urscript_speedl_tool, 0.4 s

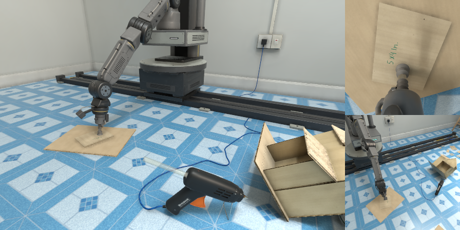R -318 408 749, -10 98 -17, -95 -4 31, 40. Base. Camera 415, 0 39 92, 100 0 0

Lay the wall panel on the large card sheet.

speedl(in_tool([0.004, 0.003, -0.017, 0.00, 0.00, 0.00]), a=5)
rq_move(0)
set_base([0.000, 0.000, 0.000])
